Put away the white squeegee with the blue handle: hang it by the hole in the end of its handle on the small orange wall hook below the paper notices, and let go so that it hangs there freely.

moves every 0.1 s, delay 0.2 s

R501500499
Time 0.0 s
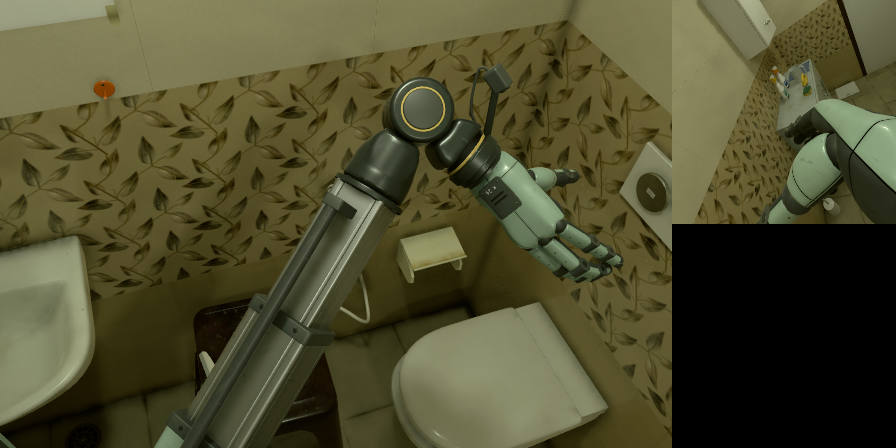C550 R577624363588543520515515402096t515488623i521606624m504606625r487607622e514616364

hold
Ri501500500r500489501
Ri502500500m501500500r500458494
Rm502500500r502436467
R501499499m502500500r503447447
Ri501500500r502475456
Rr501496477
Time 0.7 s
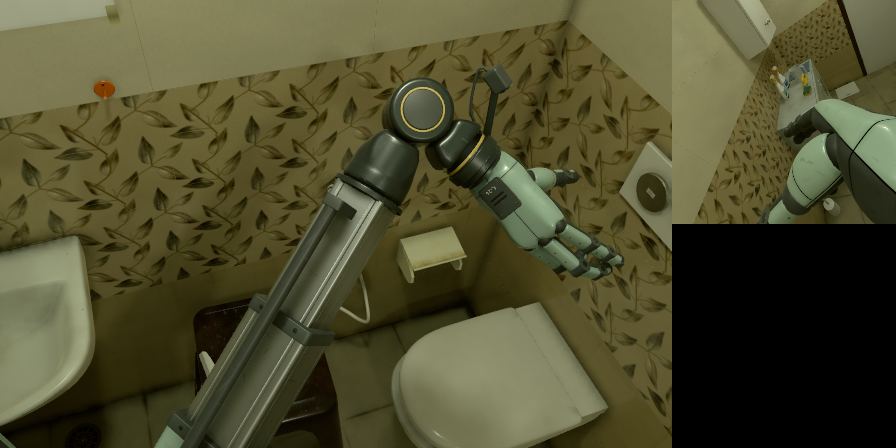C550 R577624363588543520515515402096t515488623i523606624m506606625r489544593e514616364

Rr500499493
Ri500498501r500500495
R498503501500497501500t500504501i500493501m500496500
R493509502500493501500t500507501i500490501m500493500
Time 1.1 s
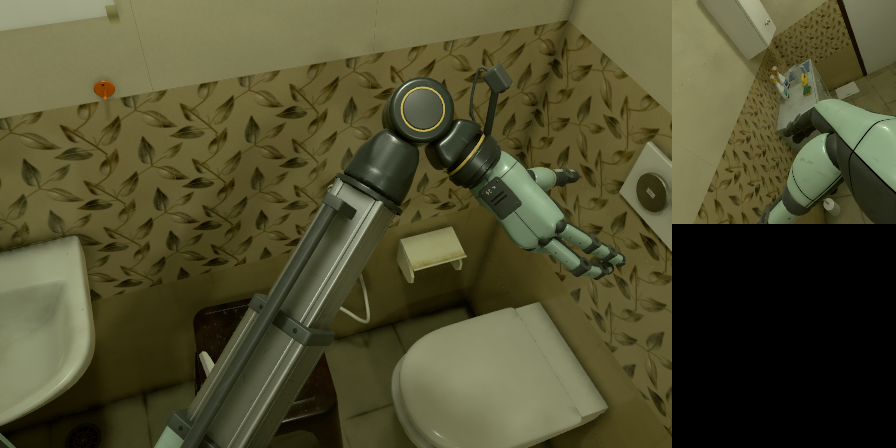C550 R577624363588543520515515402096t515488623i524605624m506606625r490539569e514615364

R486518504500487502500t500510501i500489500m500490500
R480526507500481503500t500510501i500490500m500489500
R474534510500475504500t500511500i500490500m500489500
R470541512500471504500t500511500i500489500m500489500
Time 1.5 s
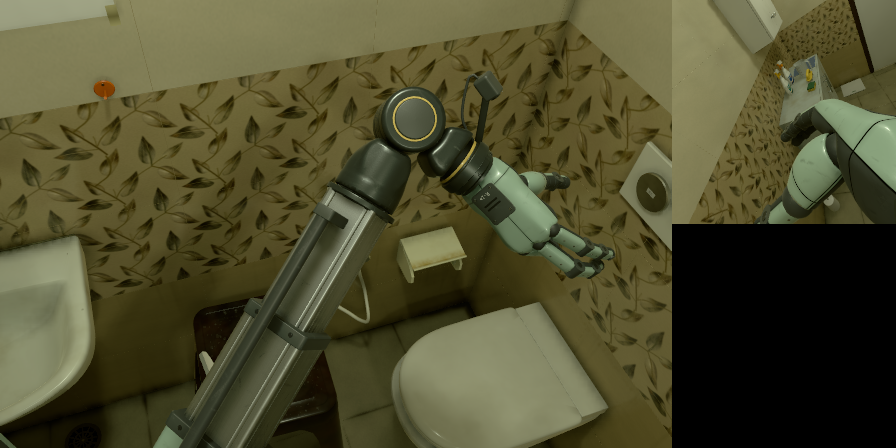C550 R573629365584545532528515405081t515498624i523592625m506596625r490540567e509620359

R466545513500469503500t500511500i500489500m500489500
R465547514500468502500t500511500i500496500m500489500
R464548514501468502500t500509500i500496500m500495500
R465549515502468501500t500503500i500497500m500495500
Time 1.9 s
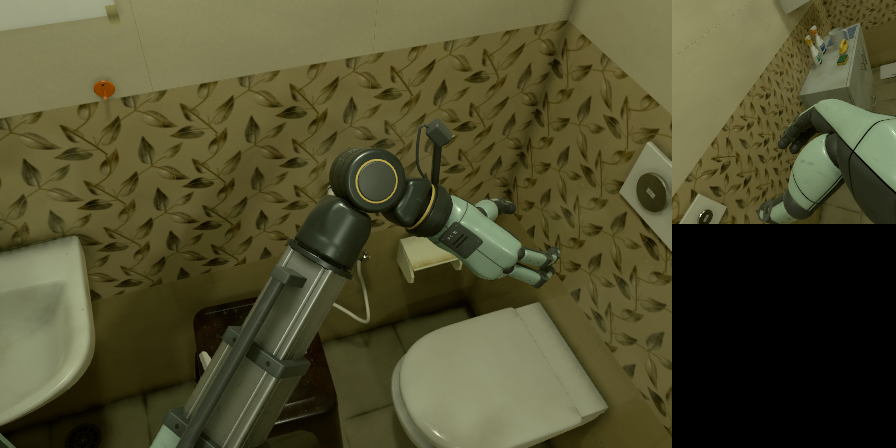C550 R560645372564548560560517422056t515511625i523580626m506583625r490540567e497634346

R465549515502470501500t500503500m500497500
R465549516503471500500t500503500r500500499
R466548518504472501500t501513498i500494499m500493498r500500497
R467548520505473501500t500500499i500499500m500499500r500501500
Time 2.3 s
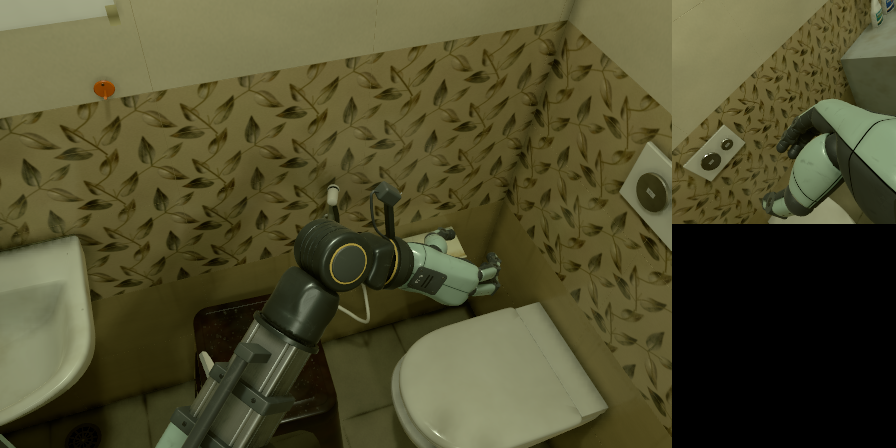C550 R548661378540547579583518447047t515515625i523577626m506578625r490540567e490651334

R471546526506475501500t500498500i500501500r500500501
R476545534507476501500t499494501
R480545539508478502500
R481547539509480503500
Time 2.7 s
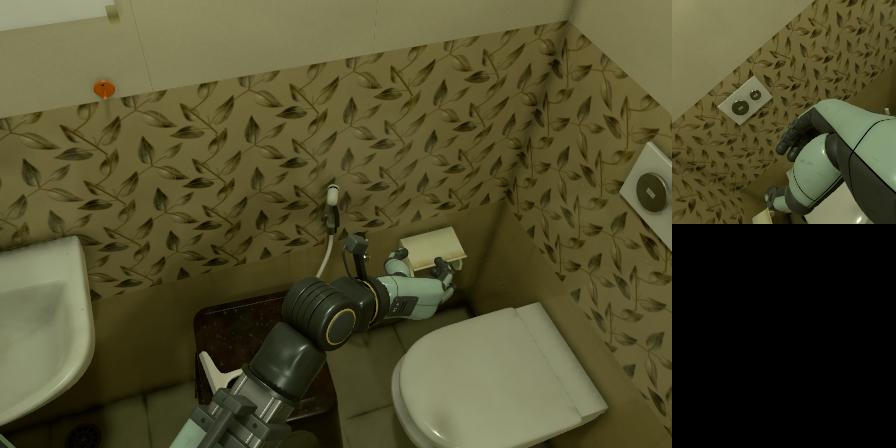C550 R534680390509540591596521481044t515517624i523576625m506576625r490540566e488667329

R479549536510484503500
R477551532510486504500
R474553529509489504500
R473553525509492504500
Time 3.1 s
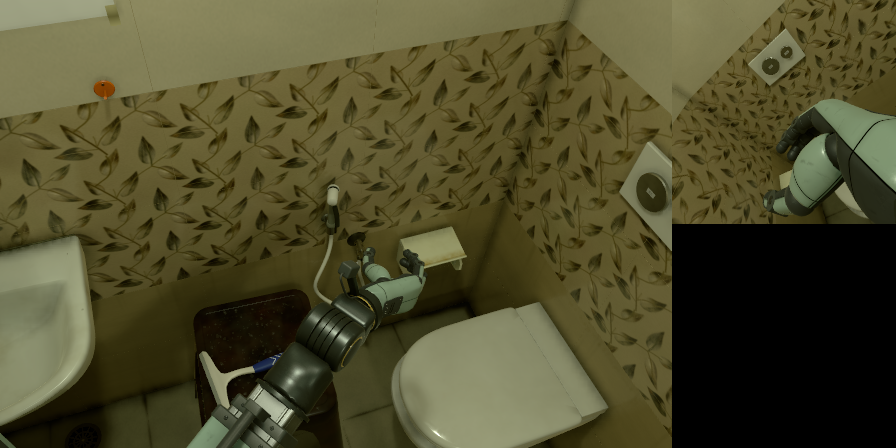C550 R527695403490530595597524503045t515517624i523577625m506576625r490540566e490684333

R470554522508495504500
R467553519507497504500
R463552516506499504500
R461551512506501503500
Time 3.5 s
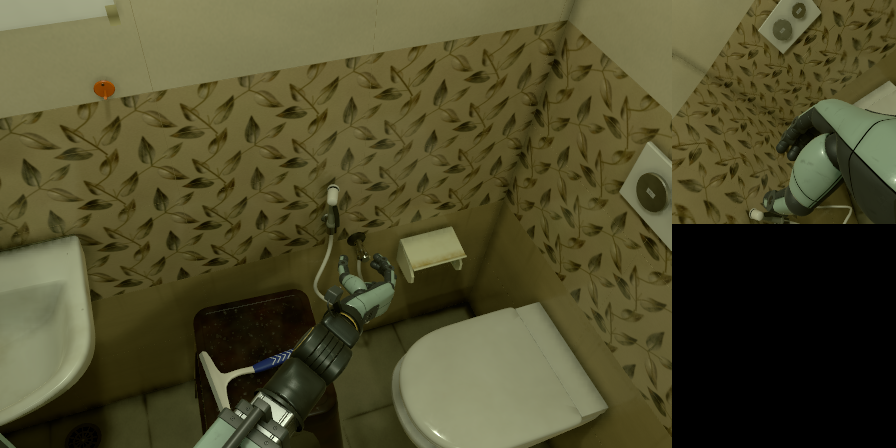C550 R516714412479518596595527516045t515517624i523577625m506576625r490540566e485702338

R458549508506502502500
R456546504507503501500
R453525504511505500500
R452496507515508498500
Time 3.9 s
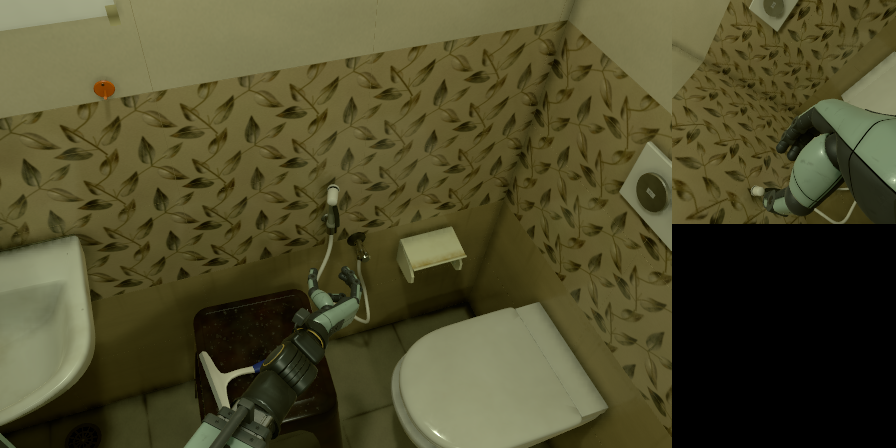C550 R501732418480509598595528516045t515517624i523577625m506576625r490540566e473719341

R452482516515513497500
R452490526511519498500
R453511528503524500500
R457530520493527502500
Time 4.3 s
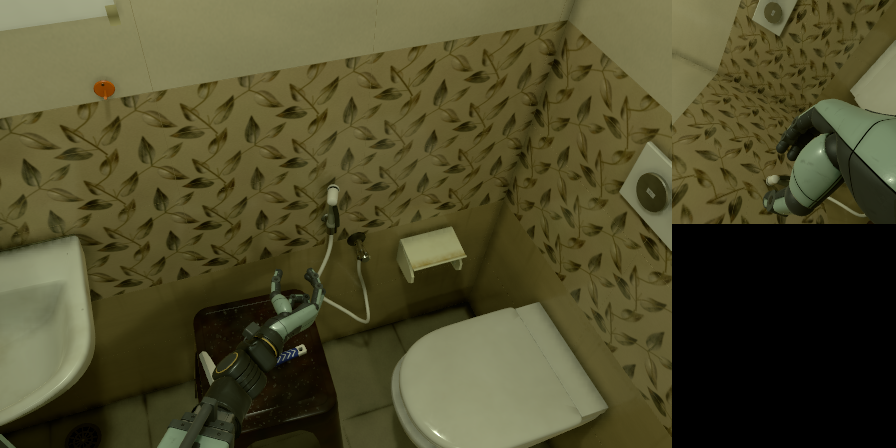C550 R484732422493492599597522509045t515517624i523577625m506576625r490540566e453725349

R464542507485527504500
R473548498480525505500
R481550493477523506500
R487550491475521507500
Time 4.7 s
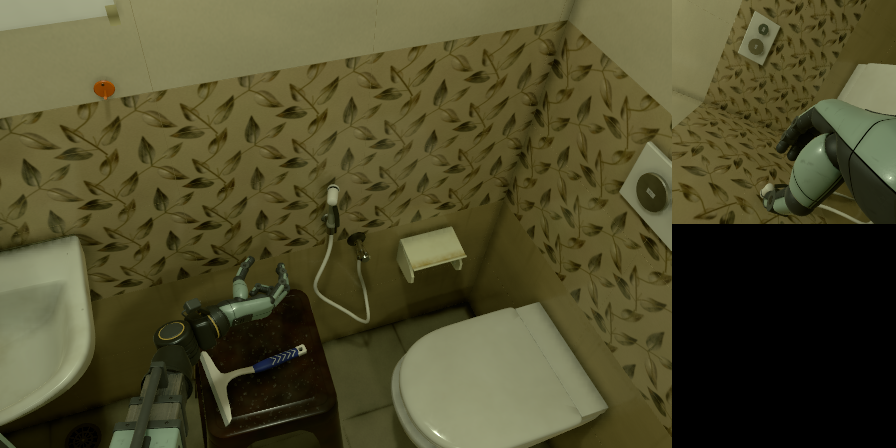C550 R470744429526502597594524475045t515517624i523577625m506576625r490540566e431732365

R491548490474520507500
R494547490473519508500
R496542493473519509500
R497535496474518511500
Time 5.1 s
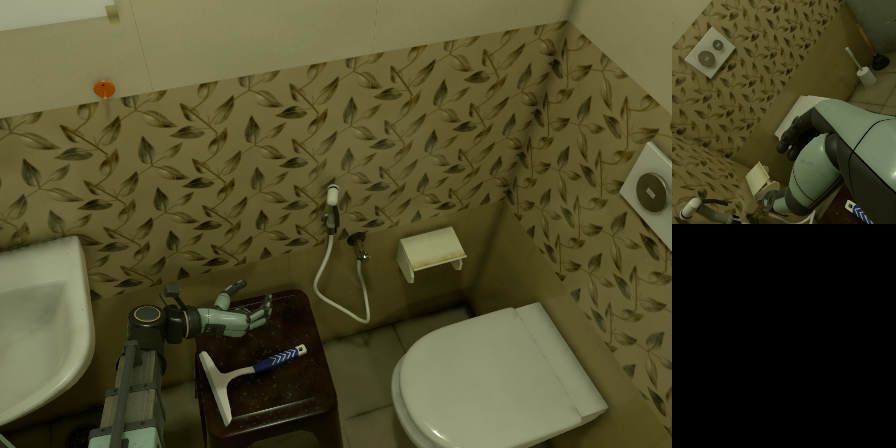C550 R465763425548533581581519445045t515517624i523577625m506577625r490540566e421737377

R498525500475518513500
R499515503476517515500
R501508506476517517500
R502505507477516518500
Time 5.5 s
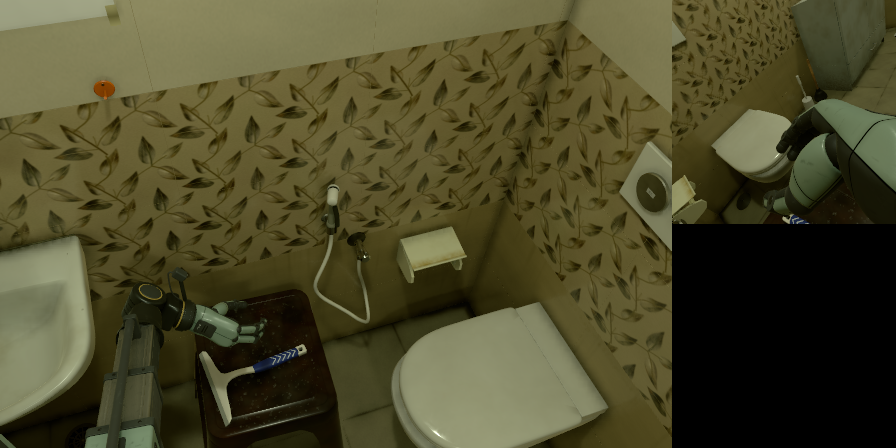C550 R463778423556566550562507422045t515517624i523577625m506577625r490540566e420737394

R503503506479513517500
R503502505482510515500
R503502503487507512500
R502504502491505508500
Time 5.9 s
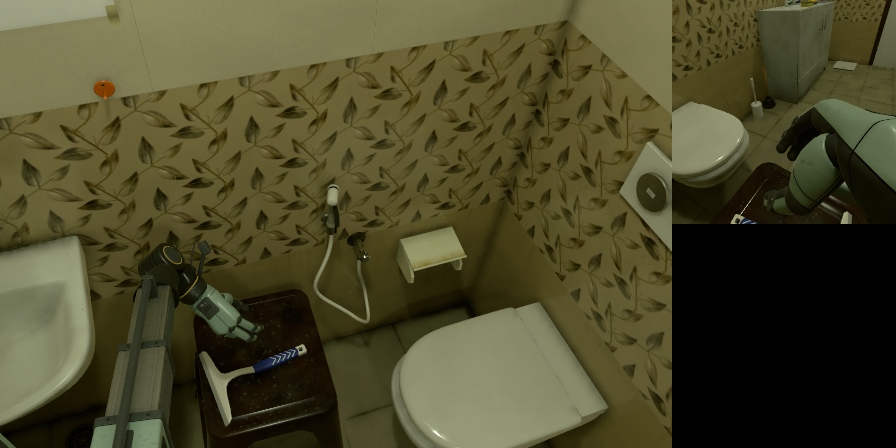C550 R462781424544587521547497412045t515517624i523577625m506577625r490540566e427733412

R502503501495503505500
hold
R501500500
hold
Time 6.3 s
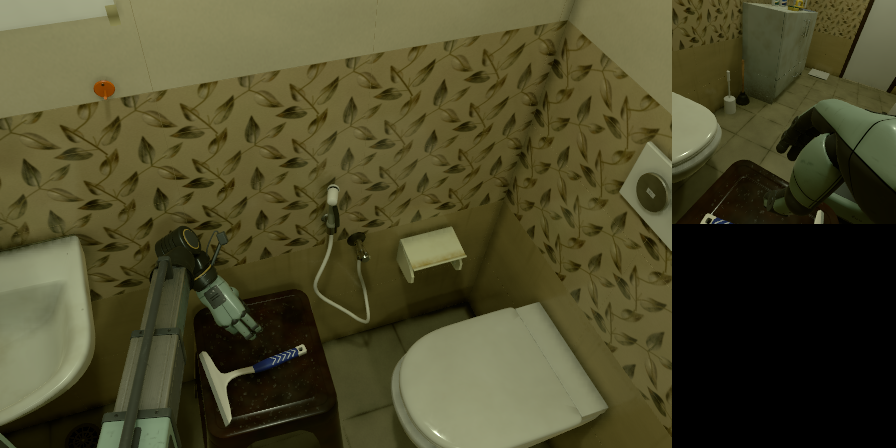C550 R462782424538592512544493410045t515517624i523577625m506577625r490540566e431733417

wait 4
R502498499
hold
hold
hold
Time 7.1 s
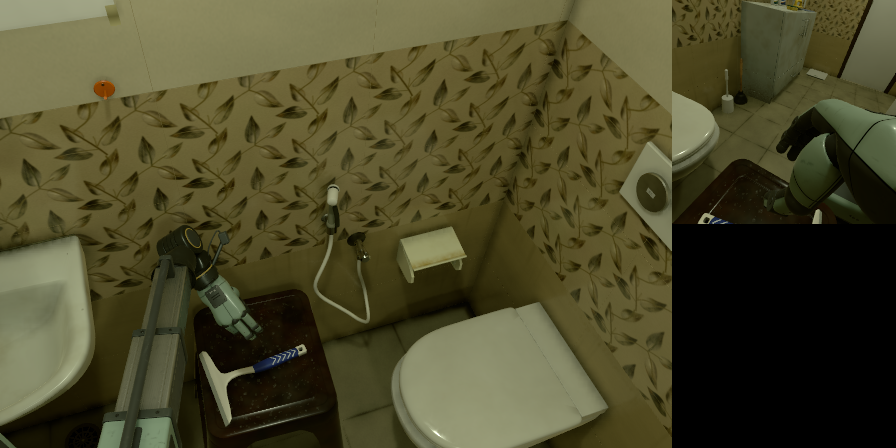C550 R463782424538592512543493410045t515517624i523577625m506576625r490540566e431733417

hold
R501502499
R501508499e500509501
R501515500e500516501
R501521500e500523501
R501525500e500526501
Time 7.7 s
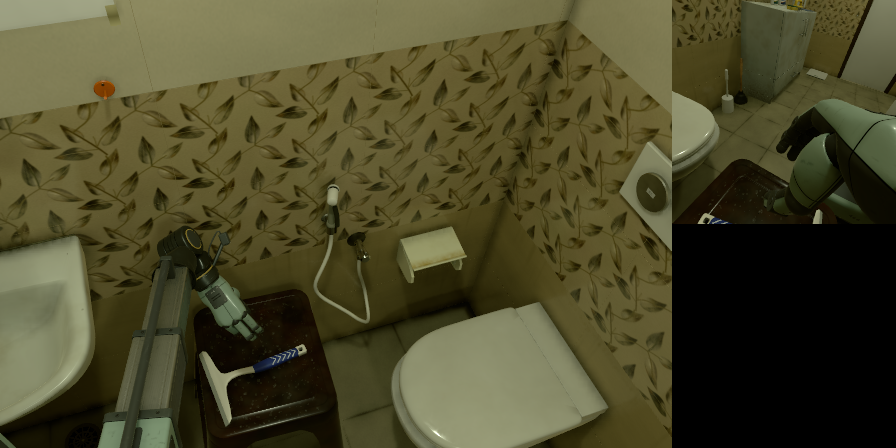C550 R463785424538592512543493410045t515517624i523577625m506577625r490540566e431736417

R501530499e500531501
R501532499e499533501
R501529499e499530501
R501527500e499529501
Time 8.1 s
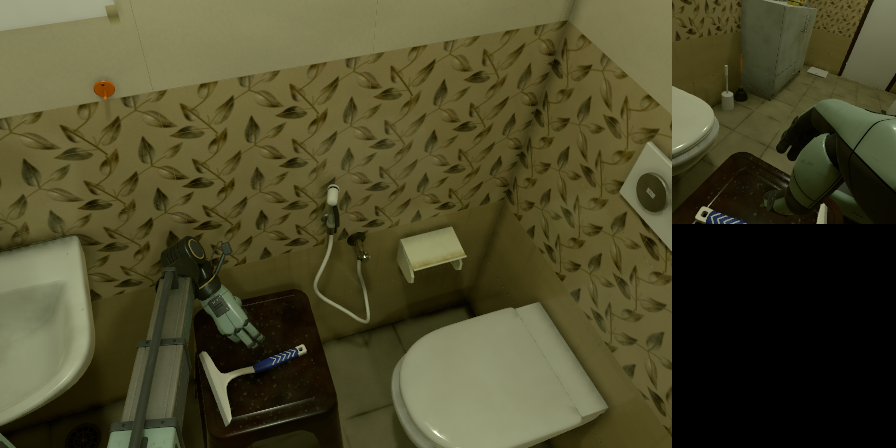C550 R463794424538592512543493410045t515517624i523577625m506576625r490540566e431746417

R501525500e500527501
R501525500e500527501
R501526499e499528501
R501526499e499528501
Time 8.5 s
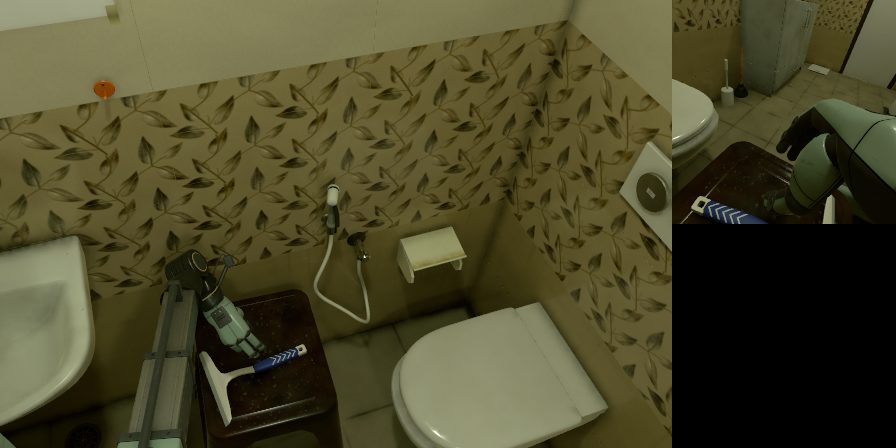C550 R463805424538592512543493410045t515517624i523577625m506576625r490540566e431756417

R500527499e499528501
R500526500e499528501
R501526500e499527501
R501525500e500527501
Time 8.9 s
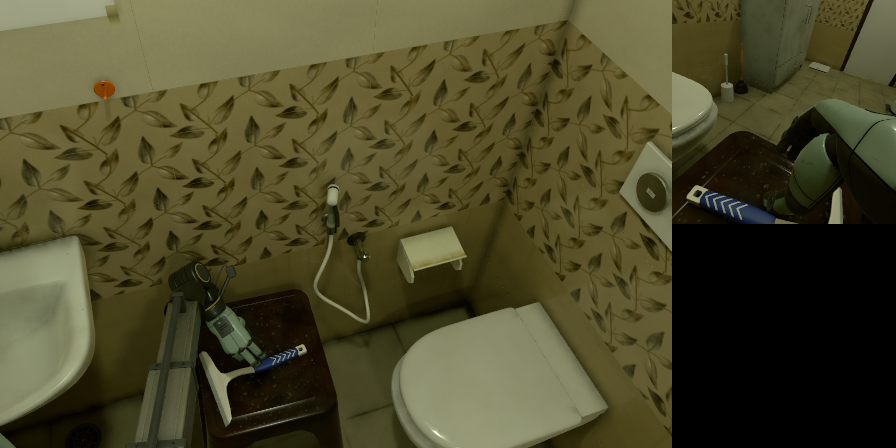C550 R463816424538592512543493410045t515517624i523577625m506577625r490540566e431766417

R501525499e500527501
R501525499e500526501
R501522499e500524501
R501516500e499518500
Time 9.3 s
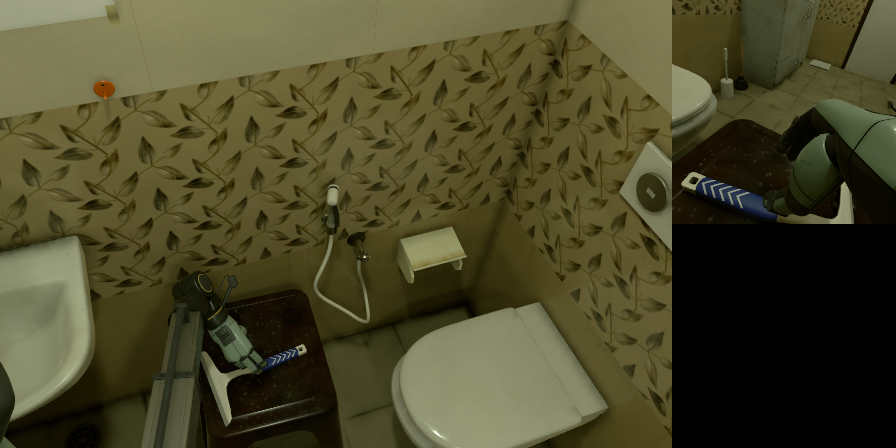C550 R463825424538592512543493410045t515517624i523577625m506576625r490540566e431776417

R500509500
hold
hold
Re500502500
